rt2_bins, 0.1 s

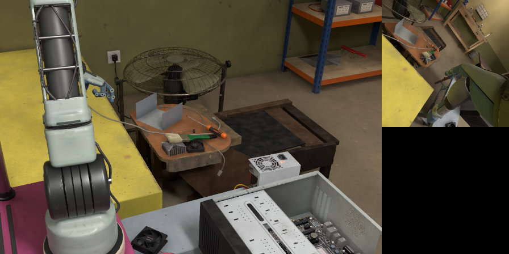R 415 433 757, -1 -11 -99, 100 8 -1, 81, tips 13 -11 103, 20 89 104, 5 90 105, -9 33 57, -18 32 50. Camera 160 -904 1453, 35 79 -51, 92 -40 2

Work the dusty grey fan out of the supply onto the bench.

0 136 124 124 117 130 136 0 128 128 128 128 128 128 128 128 128 128 128 128 128 128 128
